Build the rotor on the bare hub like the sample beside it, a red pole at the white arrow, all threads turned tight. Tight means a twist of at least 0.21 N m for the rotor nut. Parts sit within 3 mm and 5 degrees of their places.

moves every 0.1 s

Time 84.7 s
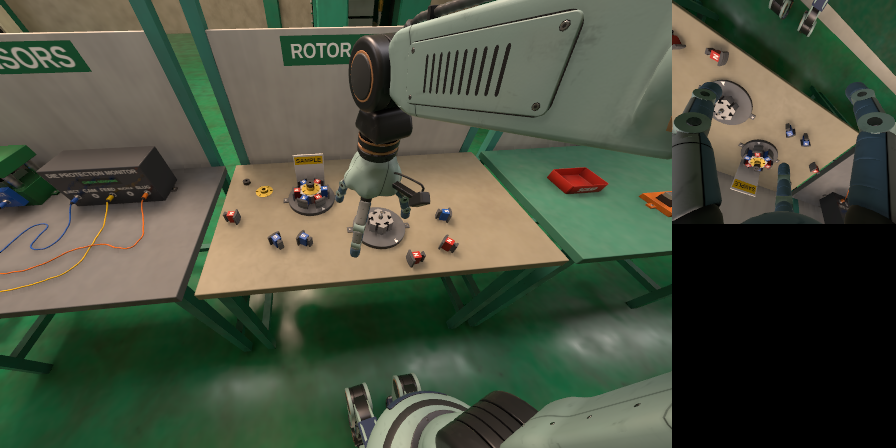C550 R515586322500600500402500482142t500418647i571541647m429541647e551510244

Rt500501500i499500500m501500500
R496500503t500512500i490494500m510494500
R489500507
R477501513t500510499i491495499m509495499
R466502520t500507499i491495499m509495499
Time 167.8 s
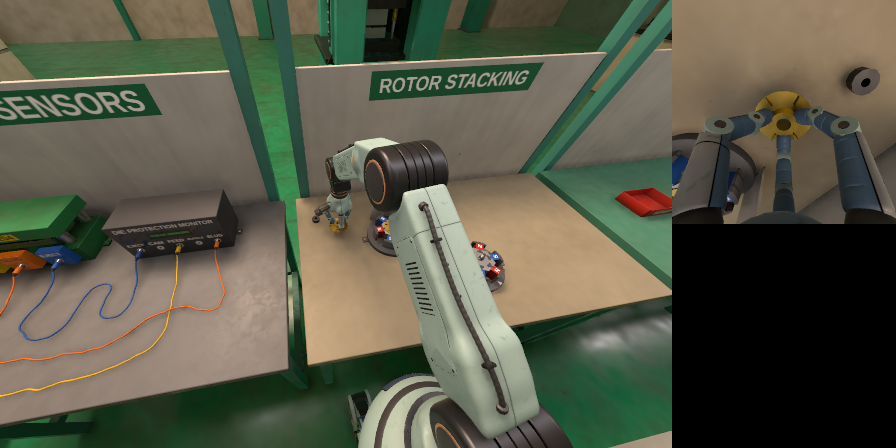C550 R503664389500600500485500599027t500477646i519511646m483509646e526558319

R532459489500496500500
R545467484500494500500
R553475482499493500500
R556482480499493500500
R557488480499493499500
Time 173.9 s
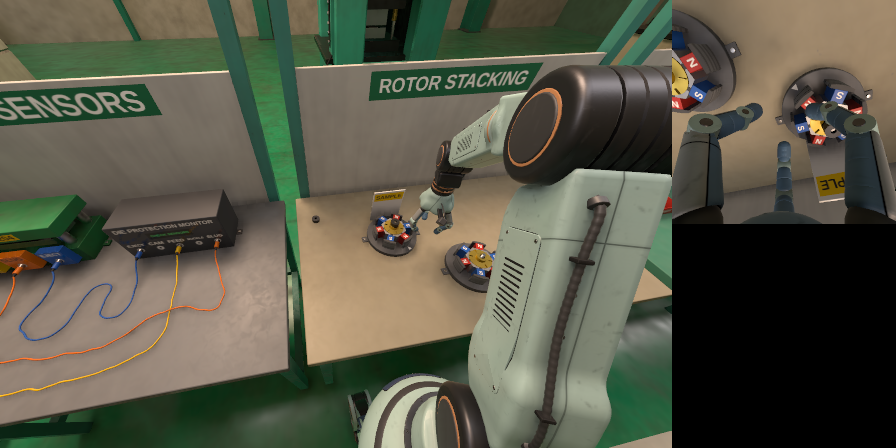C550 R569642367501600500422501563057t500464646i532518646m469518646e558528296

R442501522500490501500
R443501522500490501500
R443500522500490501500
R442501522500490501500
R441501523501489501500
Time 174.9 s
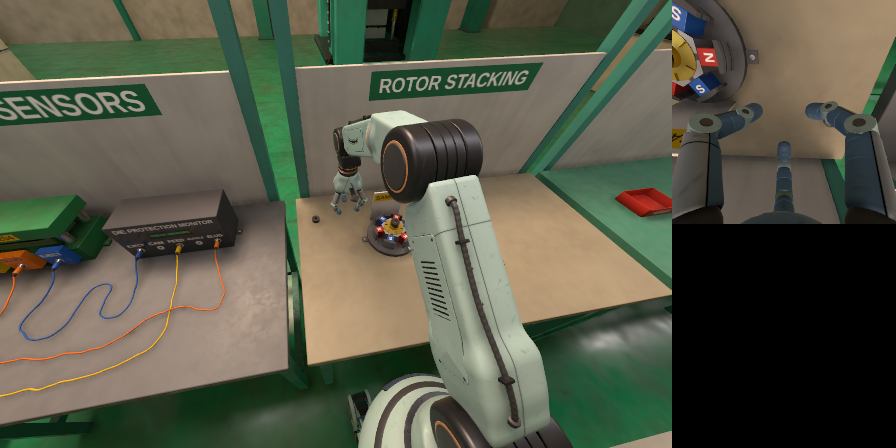C550 R506645391501600500404501529057t500464646i532518646m469518646e531547313

R443515522500491501500
R446520521500492501500
R453528518501494501500
R462533515501495501500
R477531510501496501500
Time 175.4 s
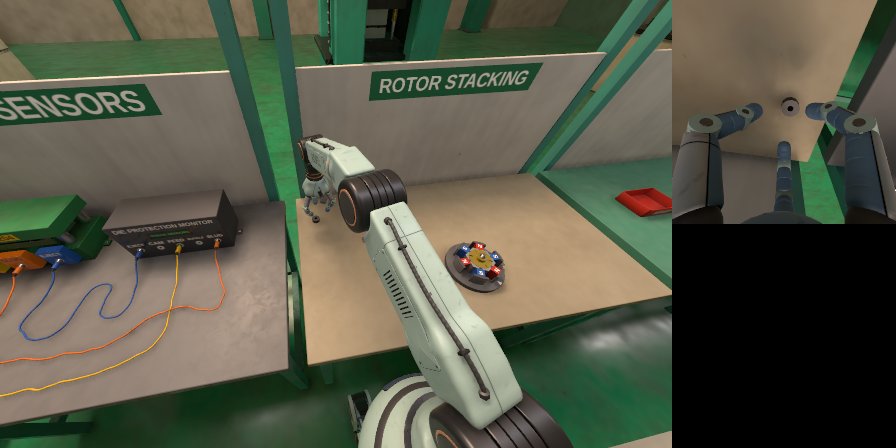C550 R480659400501600499401501517057t500464646i532518646m469518646e516575323

R489526505
R497514502
R499507501500499500500
hold
hold
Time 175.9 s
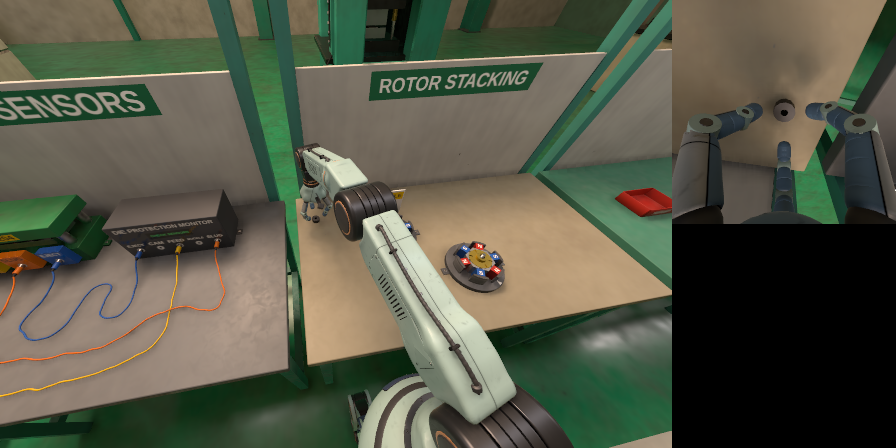C550 R478664401501600500401501515057t500464646i532518646m469518646e514583324

hold
hold
hold
R500505500t500505500i497498500m504498500
R500510500
R499513500t500505500i497498500m504498500
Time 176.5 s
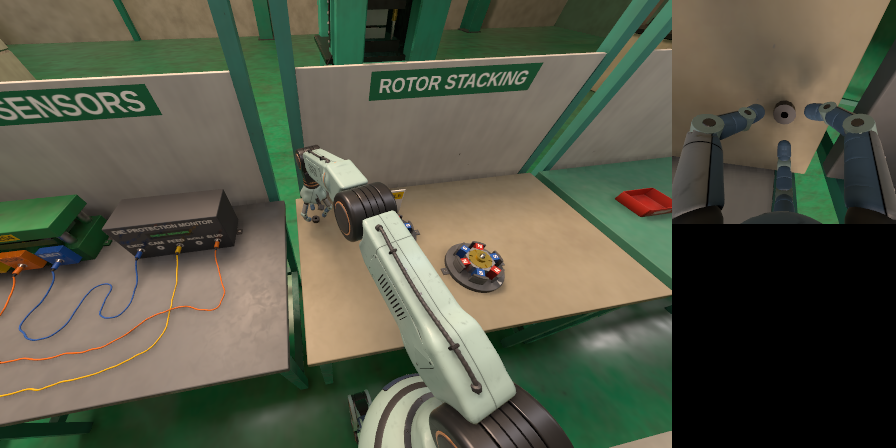C550 R479667401501600499401501515051t500468646i530517646m471517646e514584325

R499514500500501501500t500505500i497498500m504498500
R500513500t500505500i497498500m504498500
R500511500500500500500t500505500i497498500m503497500
R500508500t500505500i497498500m503497500
R500504500t500504500i497499500m504498500
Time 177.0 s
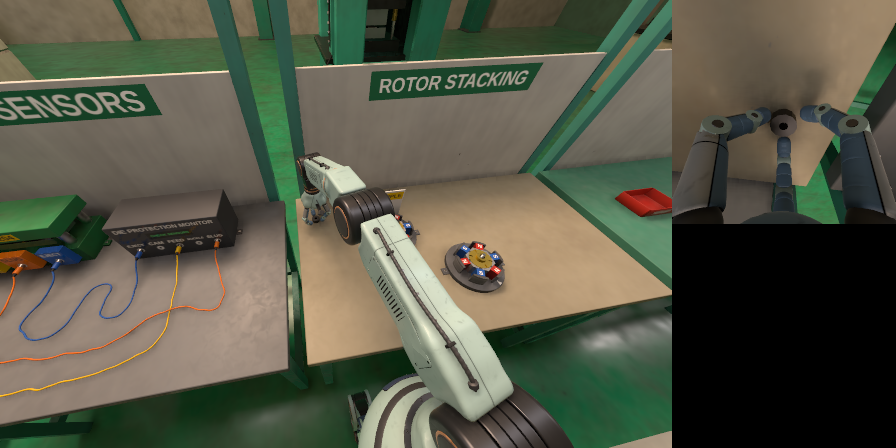C550 R478673401500600499401500515039t500475646i525514646m476513646e514587325

R500502500t500504500i497499500m504498500
Rt500504500i497499500m504498500
Rt500505500i497498500m504498500
Rt500502500i497498501m504498500
Rt500501499i499499500m502498499
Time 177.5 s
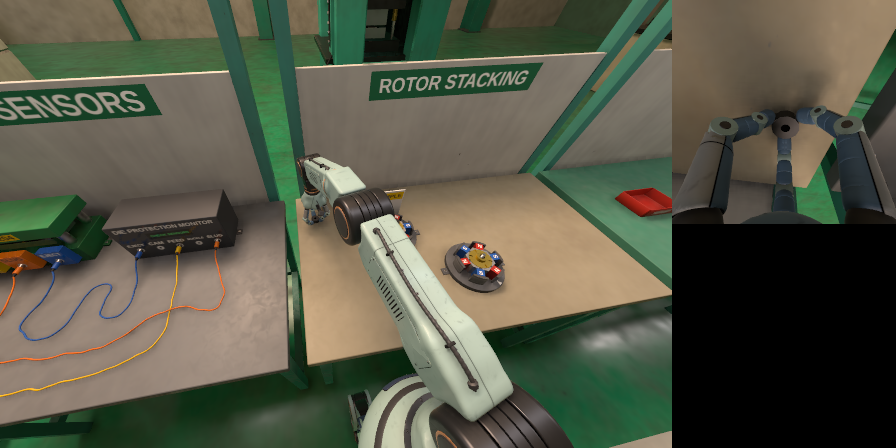C550 R478673401500600500401500515029t500480647i521512646m481512647e513588325

Rt500505498i495497498m506495497
Rt500506497i494497497m506495496
Rt500505498i496498498m505496497
Rt500506498i495497498m506496497
Rt500507497i494496497m508495496
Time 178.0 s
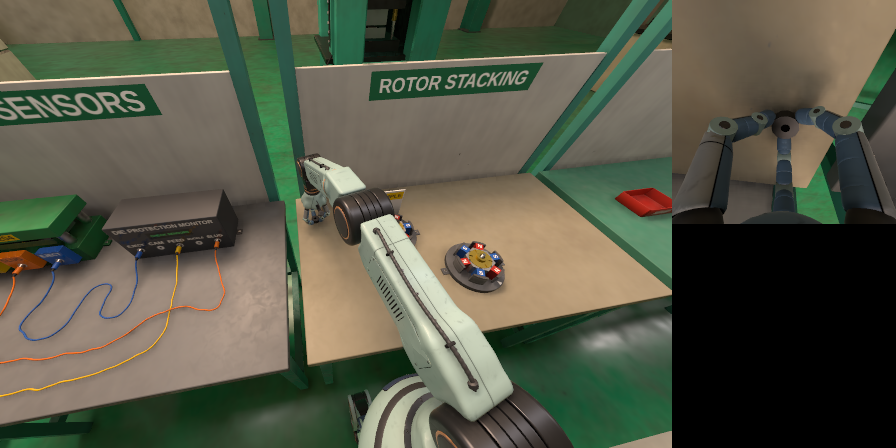C550 R478673401500600500401500515027t500481646i520512646m482511646e514588325

R500498500
R500491500t500506497
R501482499
R507469497500498500500
R517459494500496500500
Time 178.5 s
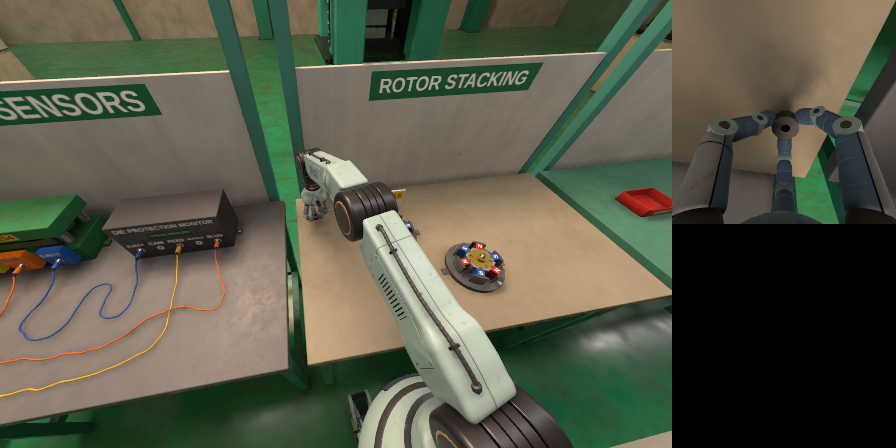C550 R479666400500600500401500514027t500481646i520512645m482511646e515581324

R532459488500495500500t500508497i492495497m509493496
R544468483500494500500t500509496i490494496m510492495
R551476480500492500500i489494495m511491494
R555482479499491499500i490494495
R557488478499491499500t500510496
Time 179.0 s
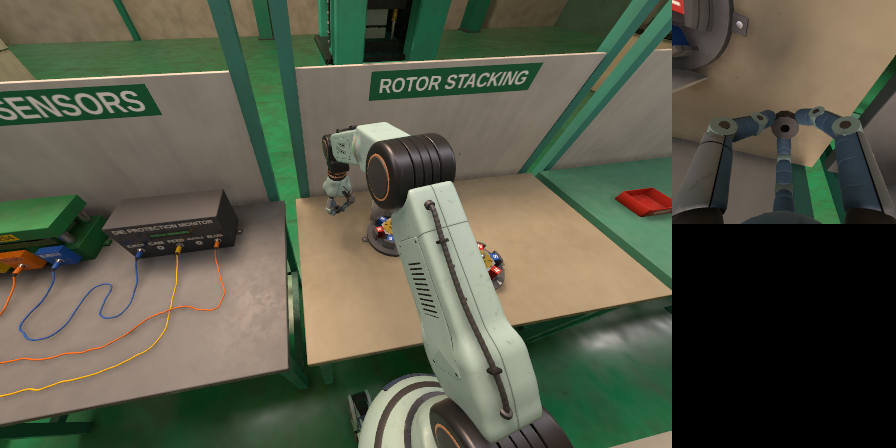C550 R503650392500600500400500501026t500481646i519512645m482510646e528552316

R557491478499491500500m511492495
R556494478499490500500
R557496479499490499500
R556497479500490499500
R556498479500489499500
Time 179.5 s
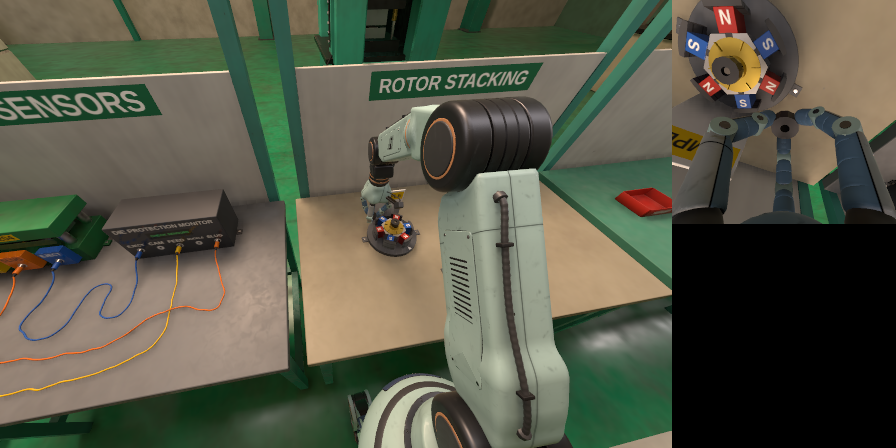C550 R534647380499600500401499483026t500481646i519511645m482510646e543537307

R557499478499489499500
R556500478499489499500
R557500478499489499500
R557500478500489500500
R557500478500490500500
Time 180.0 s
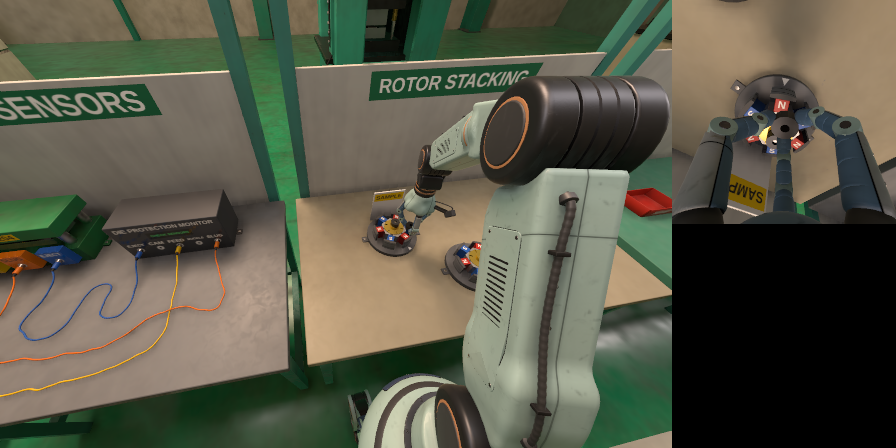C550 R565647368499600500407499463026t500481646i519511645m482510646e556531300

R556499479499490499500
R556500479499490499500
R556500479500491499500
R558500478500492499500
R558499478500492499500i492494496
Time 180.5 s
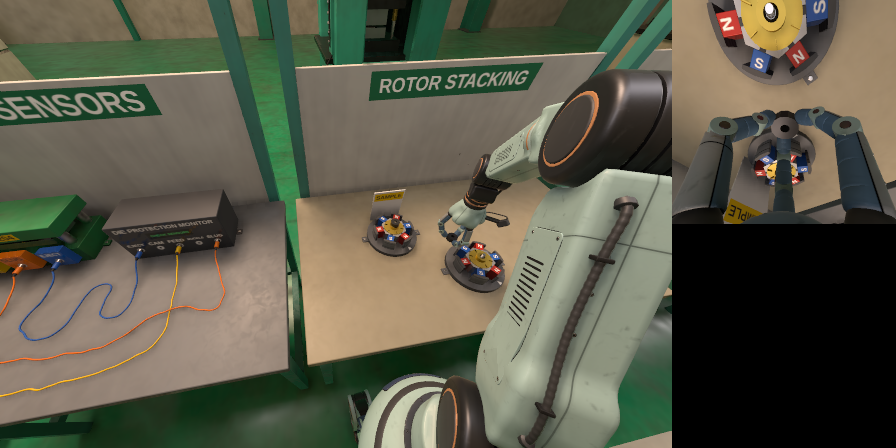C550 R597647356500600500415500447026t500481646i519511645m482510646e569529295

R554500479499493499500
R549502481499494499500
R536507486
R522509492500498500500
R509507497
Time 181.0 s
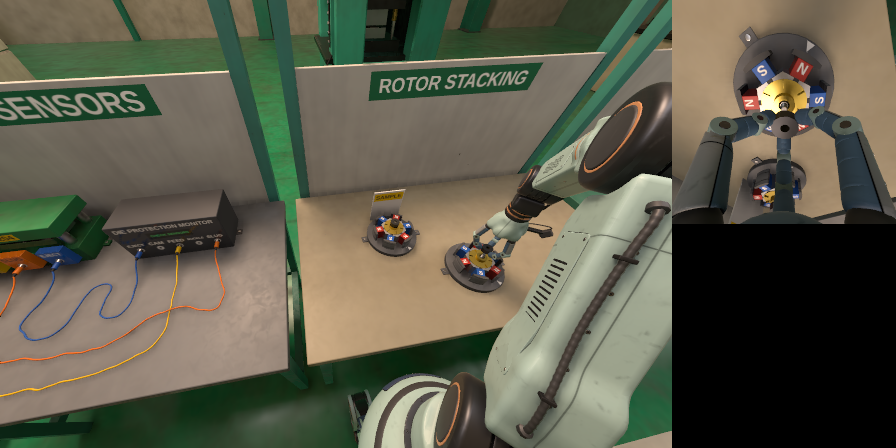C550 R619649347500600499420499439026t500481646i520511645m482510646e579531293

R502505499
R499502500500500499500
hold
hold
hold
hold
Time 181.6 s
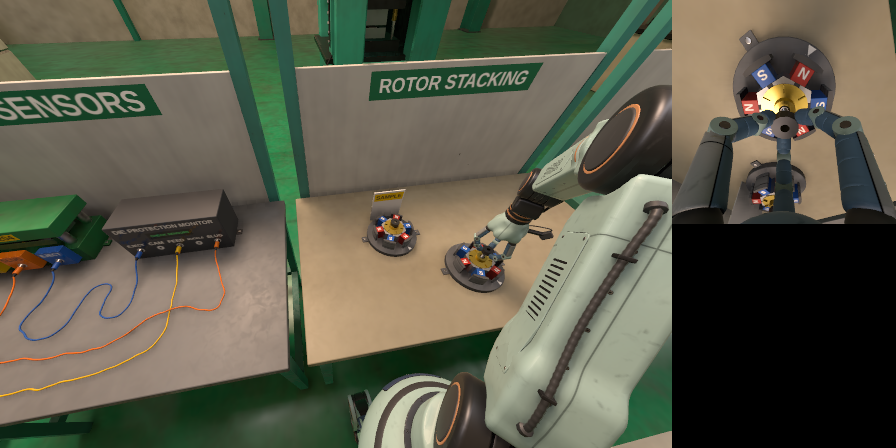C550 R620650347500600499421500439026t500481646i520511645m482510646e580532294

R501503500
R501505500
R501505500
R500504500
R500503499
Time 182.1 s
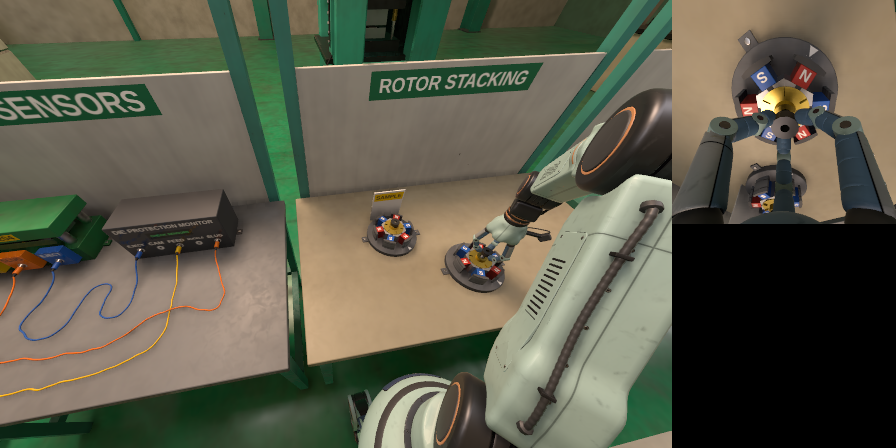C550 R620653347500600499421500439026t500481646i520511645m482510646e581533295

R500503500
R500503500
R500503500
R500502500
hold
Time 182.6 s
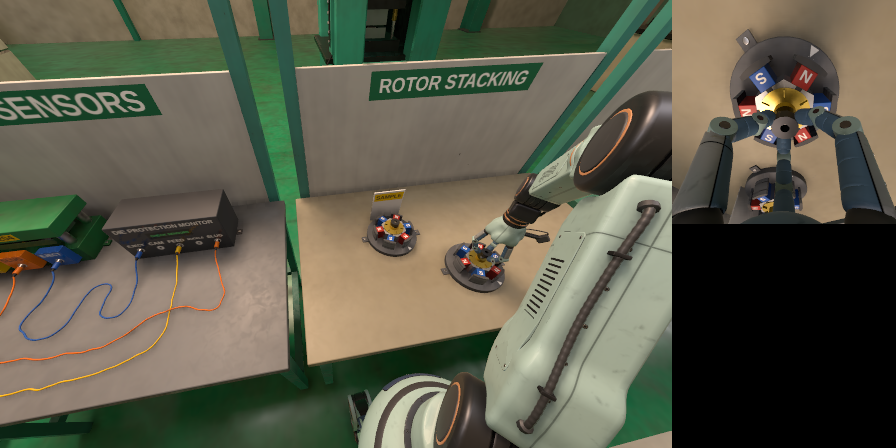C550 R620654347500600499421500439026t500481646i520511645m482510646e581533295

hold
R500501500
R500503500500501500500
R500502500500510500500
R500500499500521500500
R500500499500537500500i492493496m511491494
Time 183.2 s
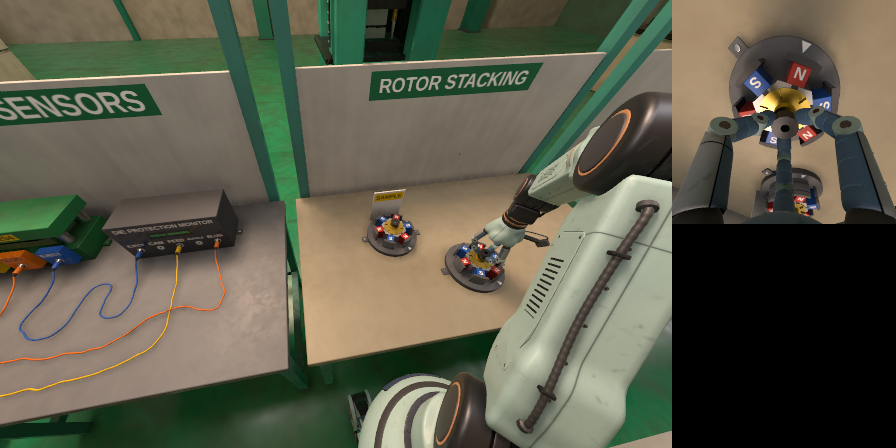C550 R620655347500600499409500459026t500481646i520511645m482511646e581534296

R500500499500550500500
R500500498500556500500
R500500498500558500500
R500500498500557500500
R499500498500557500500
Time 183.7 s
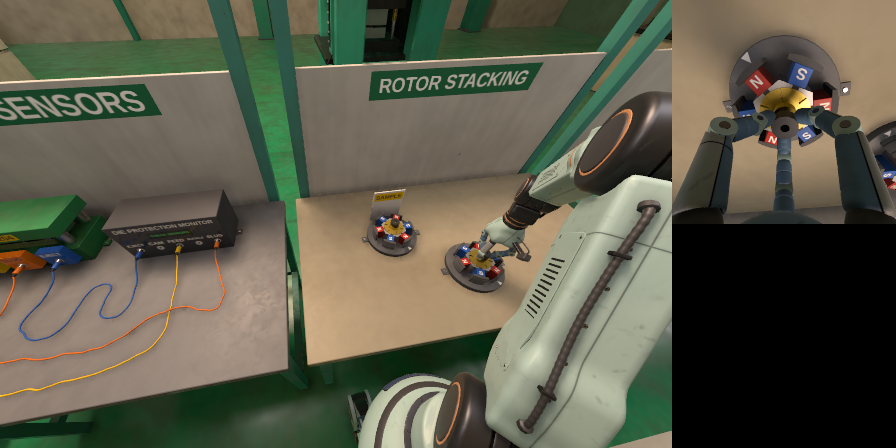C550 R620655347500600500420500559026t500481646i520511645m482511646e581534295

R499500498500558500500
R499500498500557501500i491495496m510490494
R498500499500557501500
R498500499500557500500
R498500499500558500500
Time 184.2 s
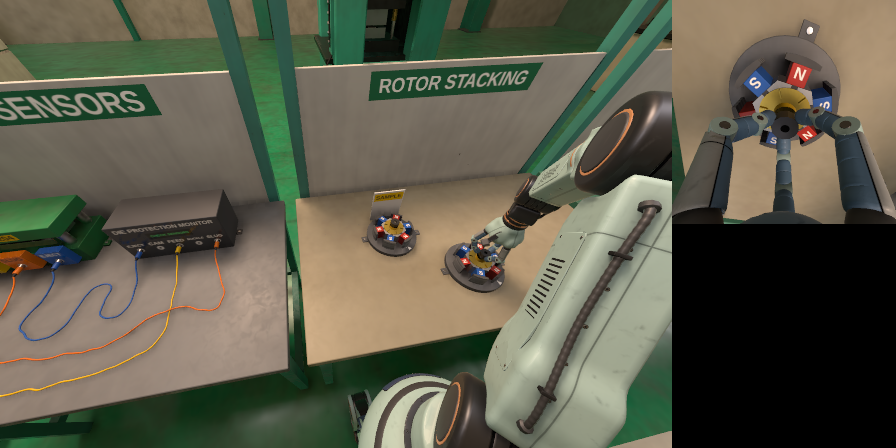C550 R620655346500600500515500599026t500481646i519511645m481510646e581533295

R498500500501558500500
R498500500501557500500
R498500500500557501500i493494497m512491494
R498500501500558501500
R499500501500558500500
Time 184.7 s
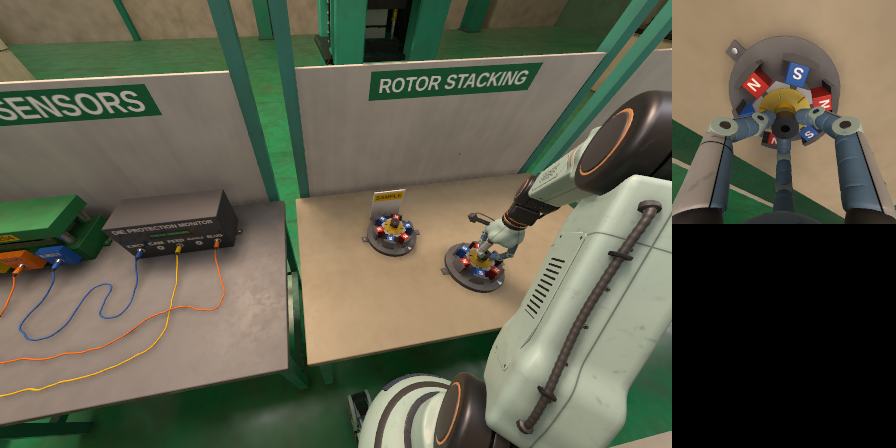C550 R619655347500600500594500533026t500481646i520512645m481510646e581533295

R499500501500557500500
R499500501501558500500
R499500501501558500500
R500500502500557500500
R500500502500556500500
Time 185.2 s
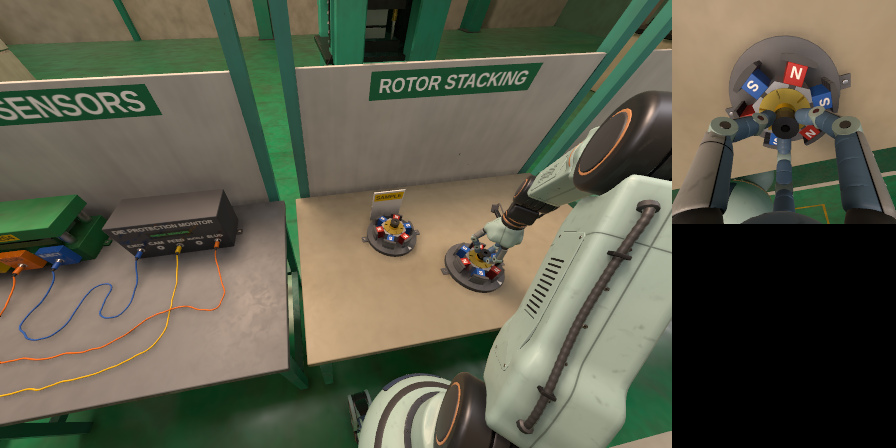C550 R619655347500600500573500432026t500481646i520511646m482511646e581533295

R500500501500556500500
R501500501500558500500
R501500501500557500500
R501500501500558499500
R501500500500555499500
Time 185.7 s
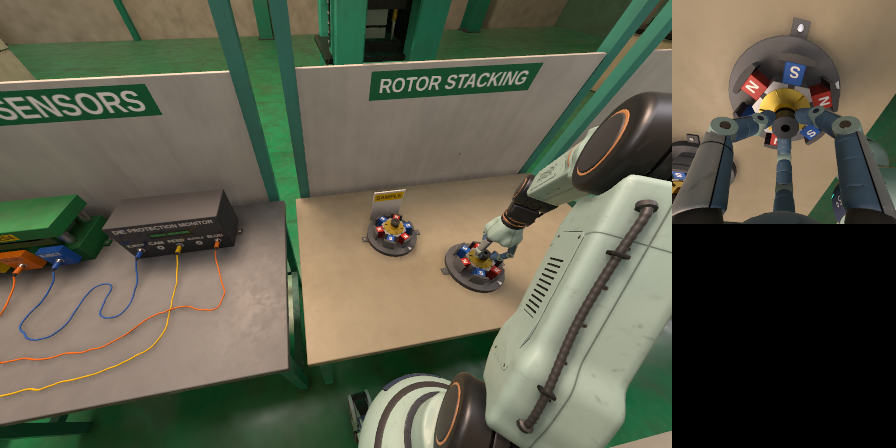C550 R620655347501600499475500403026t500481646i520511646m482511646e581534296

R501500500500534500500
hold
R500500500500502500500
hold
hold
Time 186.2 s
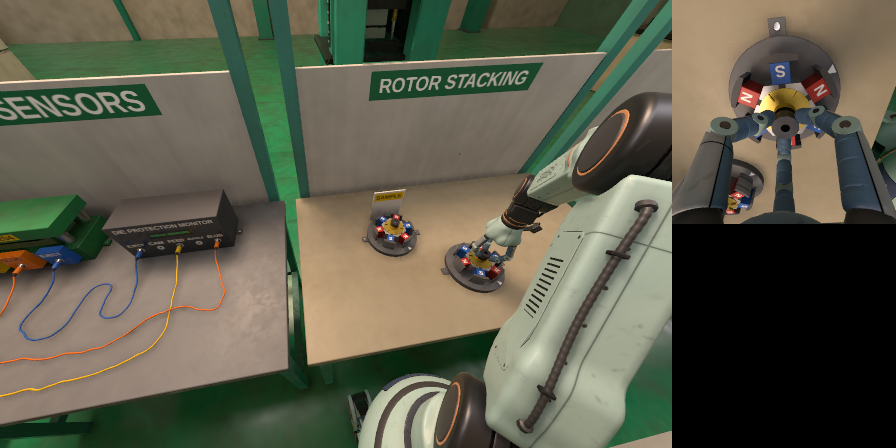C550 R620655347500600499456500410026t500481646i520511646m482511646e581534296

R500500500500497500500t500508496i493496497m508492495
R500499499500493500500t500503499i498499499m503497499
R500499499500486500500t500499500i501500500m499501500
R500499499500478500500t500497500i503501500m498502500
R499499499500463501500t500496500i504502500m497503500
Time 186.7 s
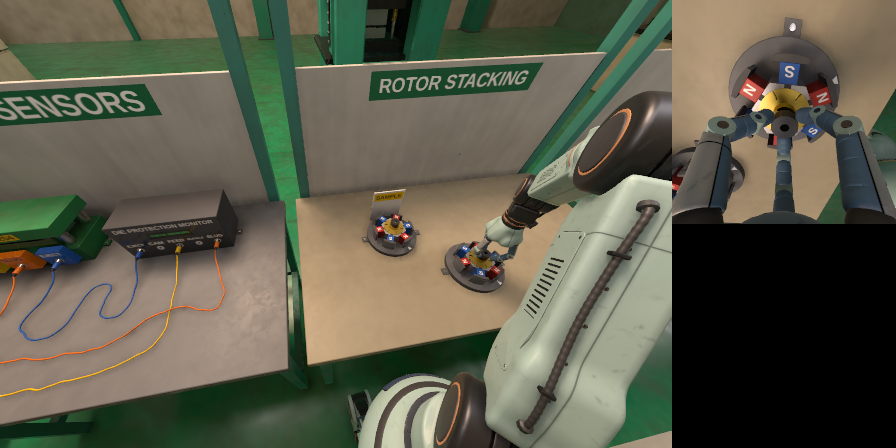C550 R620655347501600500482500402031t500478646i522512646m480512646e581533295

R499500499500450501500
R500500500500444500500i500499500
R501500500500443500500t500497500i499499500
R500500500500443500500i499500500m499500500
R500500500500443500500i500501501
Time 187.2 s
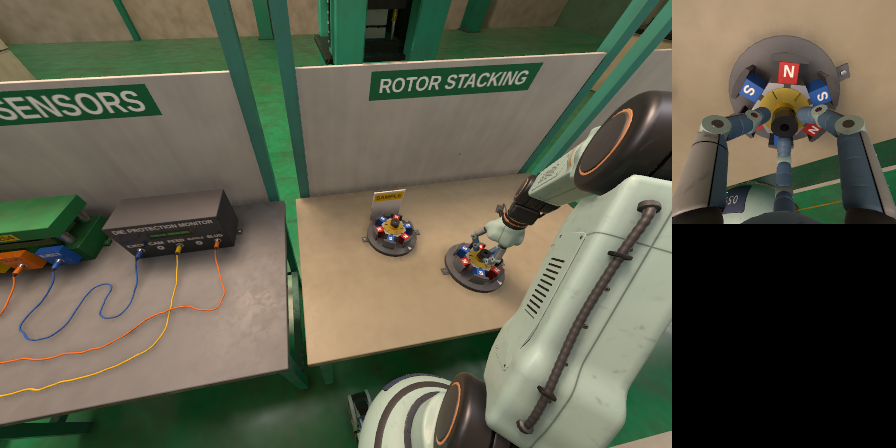C550 R619655347500600500577500436037t500474646i523513646m477513646e581533295

R500500500500444500500t500499500m499500500
R500500500500442500500
R500500500500442500500
R500500500500443500500
R500500500499442500500
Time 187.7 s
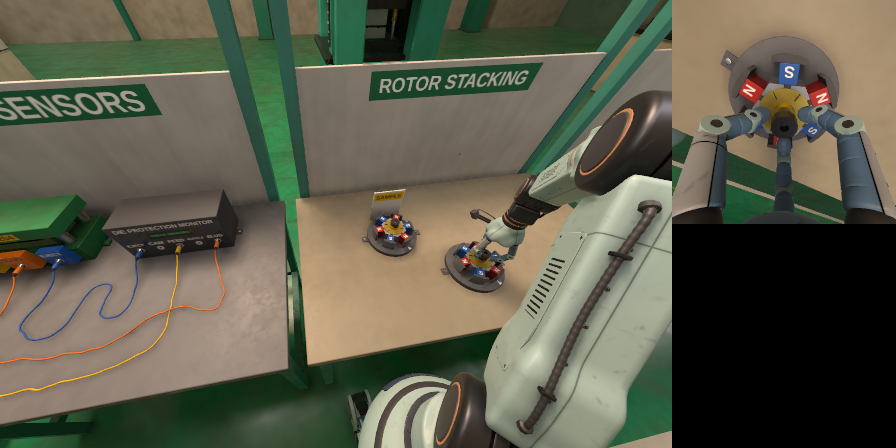C550 R619655347500600500592500538038t500473647i523513647m477513646e581533295

R500500500499442500500
R500500500500444500500
R500500500500443500500
R500500500500442500500
R500500500500443500500
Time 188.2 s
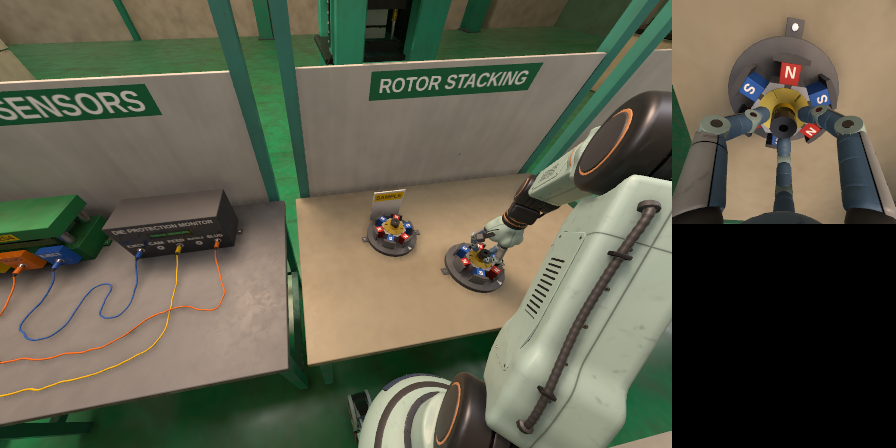C550 R619655347500600500510500599038t500473647i523513647m477513646e581533295

R500500500500443500500
R500500500500443500500
R500500500500443500500
R500500500500443500500
R500500500500444499500
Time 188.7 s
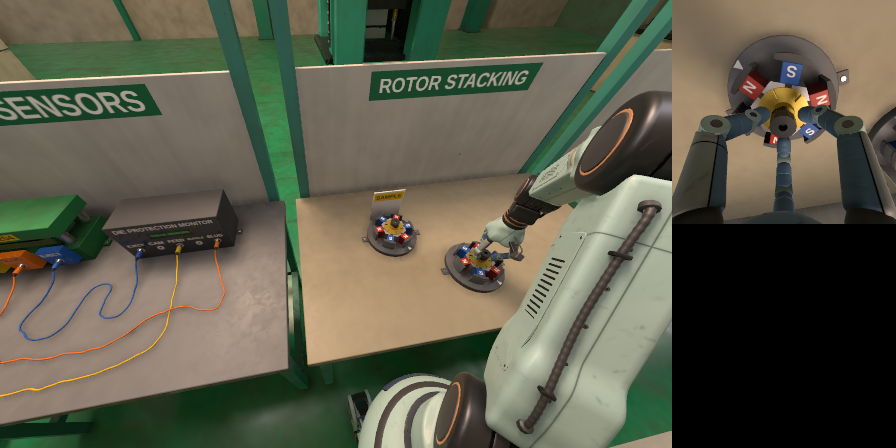C550 R619655347500600500417499555038t500473647i523513647m477513646e581533295

R500500500500443499500
R500500500499444500500
R500500500499443500500
R500500500500442500500
R500500500500447500500
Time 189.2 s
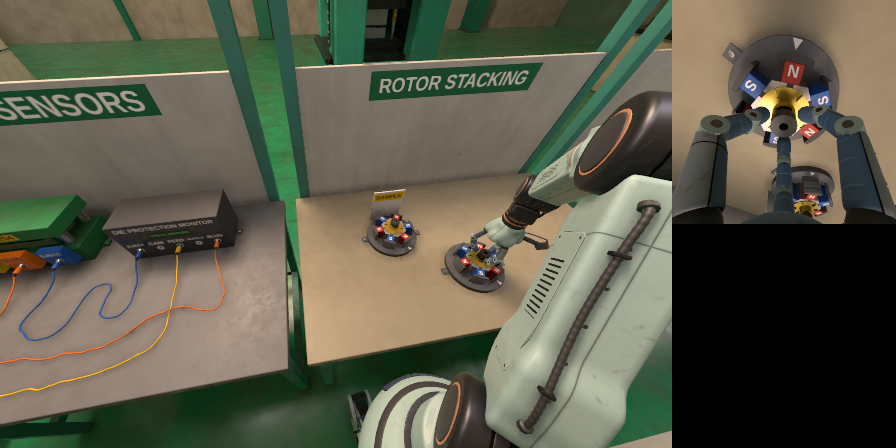C550 R619655347500600500412500453038t500473647i523513647m477513646e581533295

R500500500500466500500
hold
hold
hold
R500500500500501500500t500505500i495497500m504498500
R500500500500503500500
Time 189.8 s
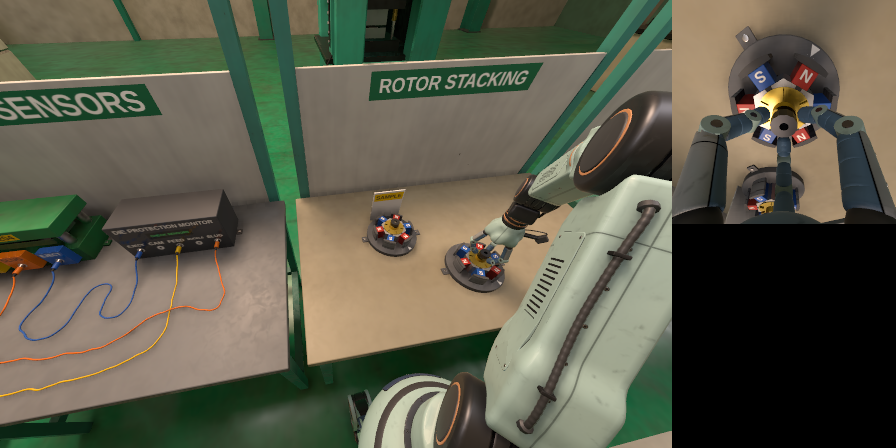C550 R619655347500600500422500438036t500474647i522513647m477513646e581533295

R500500500500505500500t500505500i495497500m504498500
R500500500500507500500t500500499i495497500m504498500
R500500500500510500500t500499499i499500499m504498500
R500500500500514500500t500499500i500500499m504498500
R500500500500520500500t500502500i495498498m502498499
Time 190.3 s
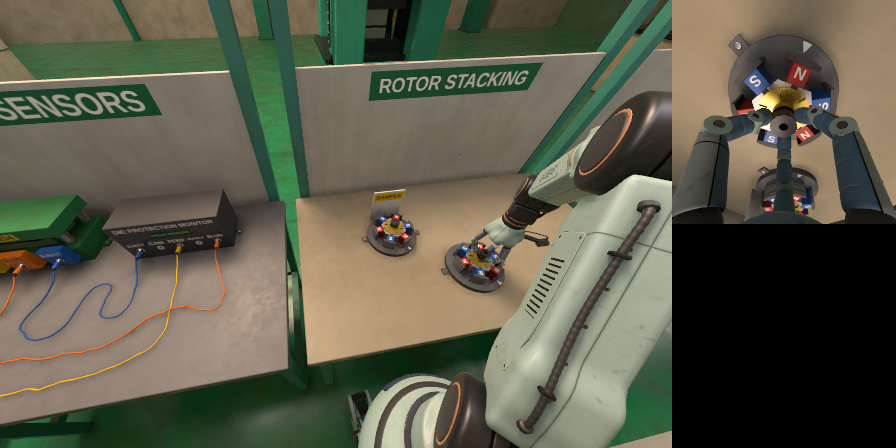C550 R619655347500600500412500452029t500476646i520511647m482511647e581533295

R500500500500528500500t500506498i490495496m506496496
R500500500500540500500t500507498i488494496m507495496
R501500500500549500500t500507497i489494495m509493495
R501500500500554500500t500507497
R501500500500556500500t500508497i488493495m510492495
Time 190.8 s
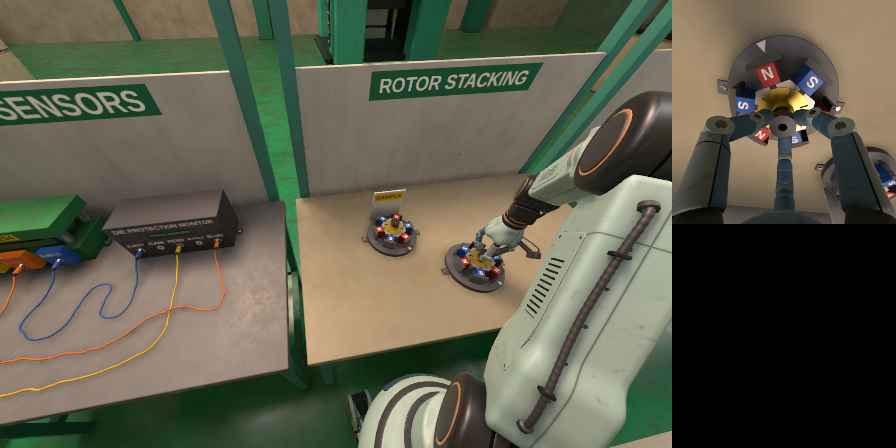C550 R619655347500600500404500527025t500478646i517510646m483511646e581533295

R501500500500556500500t500509497i487492494m512491494
R501500500500556500500t500509496i486492493m512491493
R500500499500556500500
R500500499500556500500
R500500499500555500500
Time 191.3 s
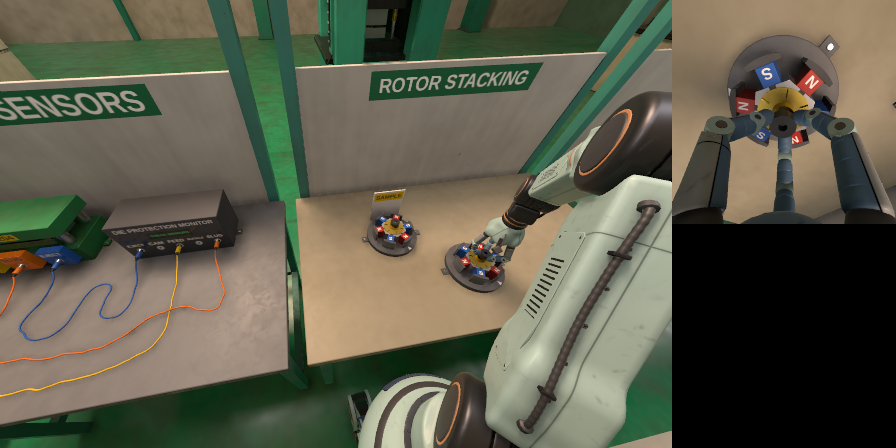C550 R619655347500600500476500597025t500478646i517510646m483511646e581534295

R500500499500555500500
R500500499500555500500
R500500499500556500500
R499500499500556500500
R499500499500556500500
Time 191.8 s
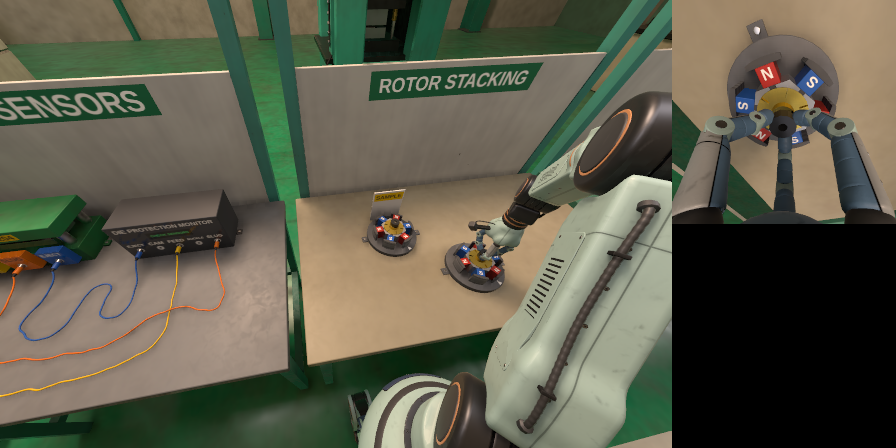C550 R620655347500600500572500569025t500479646i517510646m483511646e581534295

R499500499500555500500
R499500499500555500500
R499500499500556500500
R498500499500555500500
R498500500500555500500
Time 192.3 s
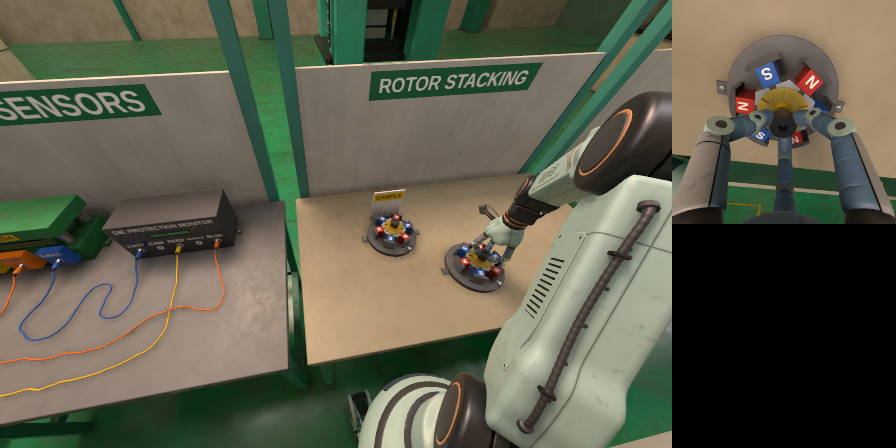C550 R620655347500600500596500472025t500479645i517510646m483511646e581534295

R498500500500555500500i487491493m511490494
R498500500500555500500
R498500500501556500500
R499500501501555500500
R499500501500556501500
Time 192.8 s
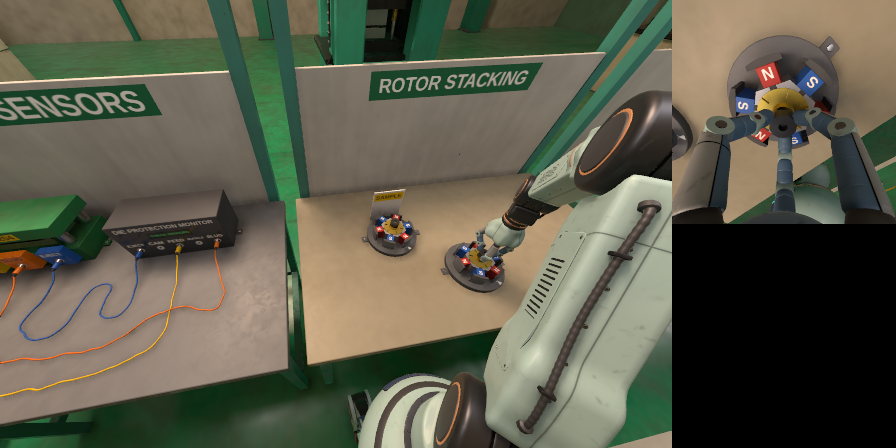C550 R620655347501600500525500403025t500479645i517510646m483511646e581533295

R499500501500556501500
R499500501500551500500
R499500501500532500500
R499500501500512500500
R500500501500502500500
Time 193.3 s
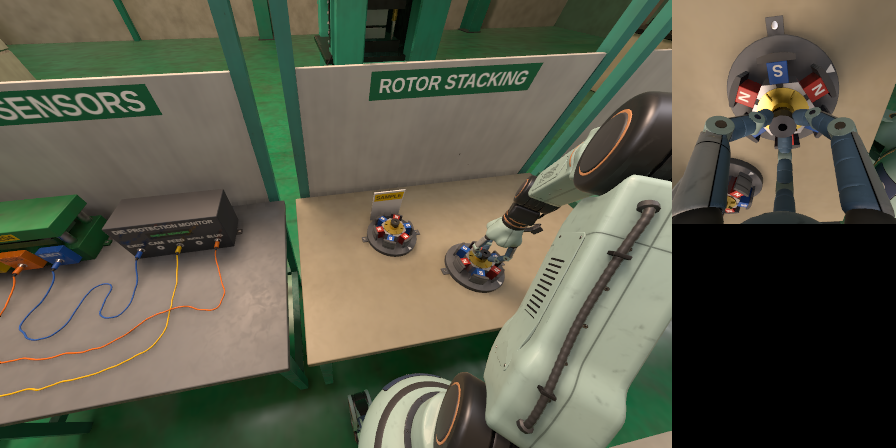C550 R620655347500600500455500410025t500478646i517510646m484511646e581534296

hold
Rt500507498i489494495m508492496
R500500501500496500500t500502500i496498499m503497499
R500500501500492500500t500499500i501500500m499501500
R500500501500486500500t500497500i503501500m498502500
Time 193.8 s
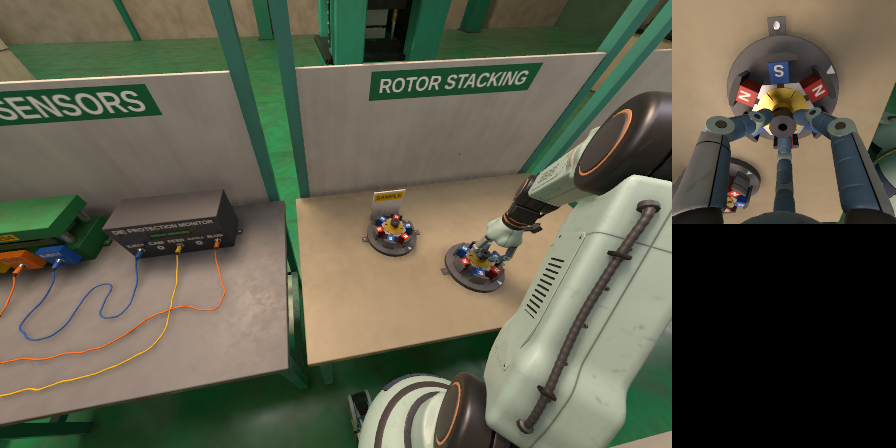C550 R620655347500600500460500409027t500477646i518511647m482511647e581534296

R500500501500478500500t500496499i504501499m497502499
R500500501500463500500
R500500500500449500500t500500499m498501500
R499500500500444500500t500500501i503502500m497501500
R500500500500444500500m497501501
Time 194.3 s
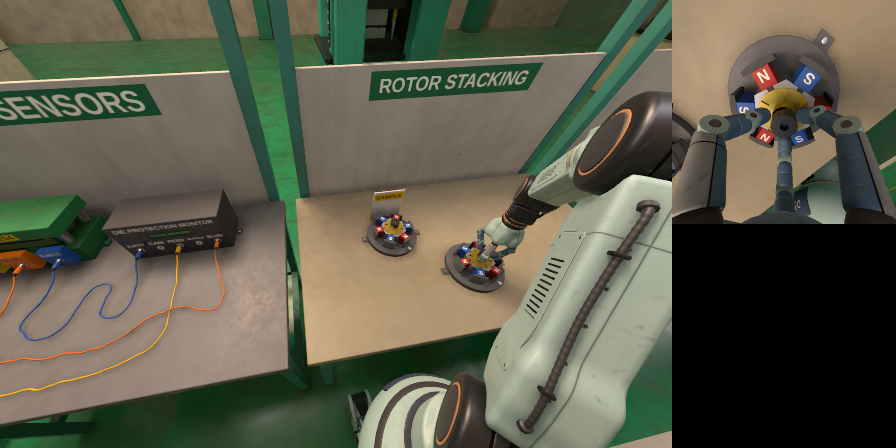C550 R619655347500600500532500405034t500474645i522512646m479513646e581534295

R500500500500443500500t500499501
R500500500500443500500
R500500500500442500500t500499500m499500500
R500500500500443500500
R500500500499444500500
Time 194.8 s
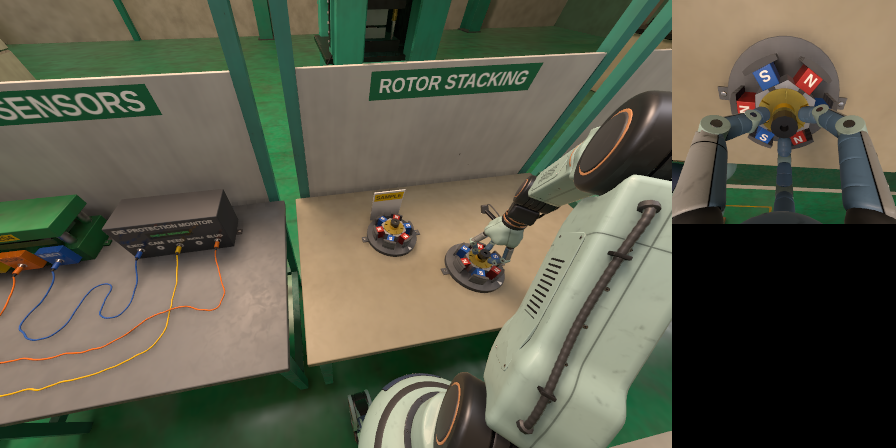C550 R620655347500600501599500485038t500473646i524514646m477514646e581533295

R500500500499443500500
R500500500500443500500
R500500500500444500500
R500500499499444500500
R500500500499443500500
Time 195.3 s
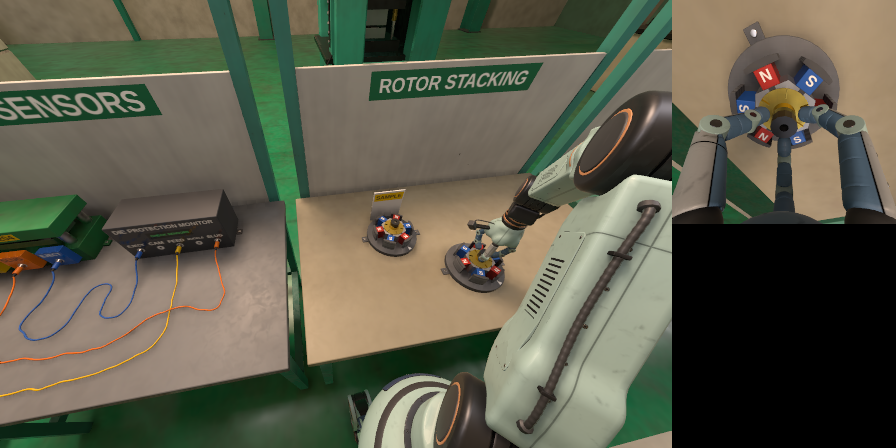C550 R619655347500600500561500580039t500473646i524514646m477514646e581533295

R500500500500443500500
R500500500500443500500
R500500500499444500500
R500501500499443500500
R500500500500444500500
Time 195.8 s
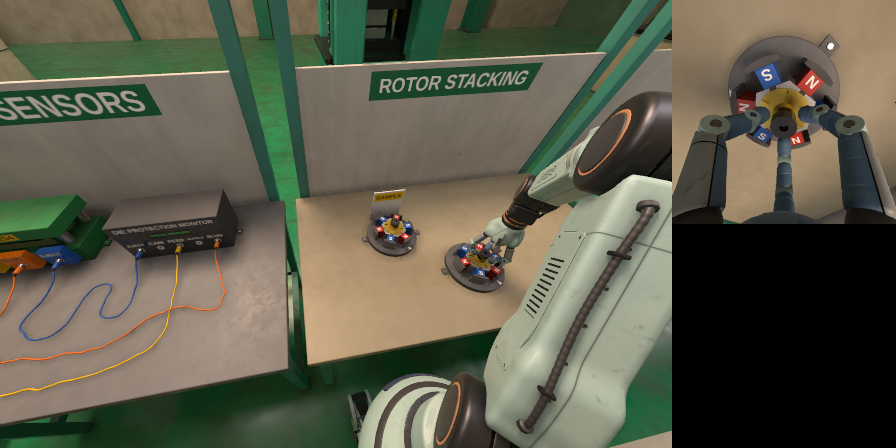C550 R619655347500600500459500591039t500473646i524514646m477514646e581534295

R500500500500443500500
R500500500500443500500
R500500500500442500500
R500500500500443500500
R500500500500443500500
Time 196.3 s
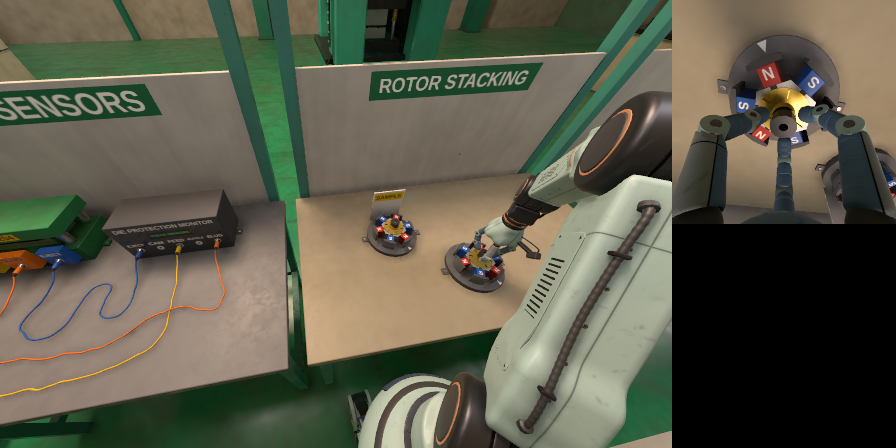C550 R619655347500600500400500506039t500473646i524514646m477514646e581534295

R500500500500443500500
R500500500500446499500
R500500500500467499500
R500500500500488500500
hold
